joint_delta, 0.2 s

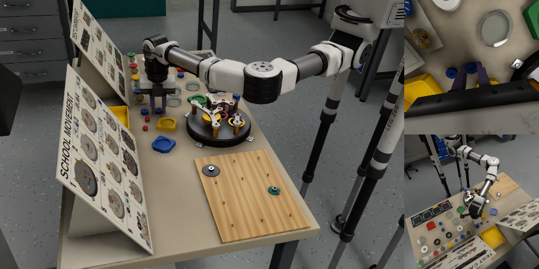R joints -29 89 93 87 91 87 40, 790 -143 16, 0 0 -100, -99 14 0, 23. Torso joints 644. Base. Camera 920 881 702, -21 -77 -61, -97 24 4

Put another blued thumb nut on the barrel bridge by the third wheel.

R499512490501489511500477 B500500500
